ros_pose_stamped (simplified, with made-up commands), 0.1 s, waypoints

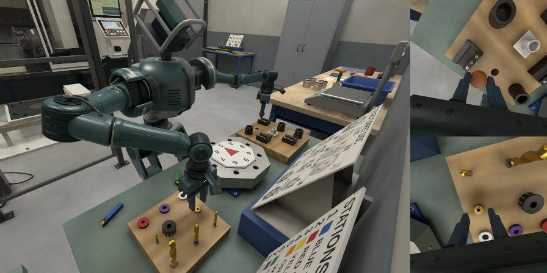R 442 -281 872, 0 0 -100, -13 -99 0, 36. L 352 410 928, 0 1 -100, 33 -94 -1, 31. Base. Camera 687 -593 1350, -51 69 -51, 79 61 4
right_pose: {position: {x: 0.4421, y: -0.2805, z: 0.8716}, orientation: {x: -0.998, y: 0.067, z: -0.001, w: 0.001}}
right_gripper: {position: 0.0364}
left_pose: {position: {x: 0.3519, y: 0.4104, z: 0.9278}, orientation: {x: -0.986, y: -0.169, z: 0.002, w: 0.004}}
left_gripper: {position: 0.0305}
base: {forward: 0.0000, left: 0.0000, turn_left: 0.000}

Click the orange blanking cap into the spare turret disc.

right_pose: {position: {x: 0.4422, y: -0.2810, z: 0.8715}, orientation: {x: -0.998, y: 0.067, z: -0.002, w: 0.000}}
left_pose: {position: {x: 0.3577, y: 0.3897, z: 0.9258}, orientation: {x: -0.985, y: -0.173, z: 0.000, w: 0.003}}
left_gripper: {position: 0.0000}
base: {forward: -0.0006, left: -0.0002, turn_left: 0.000}
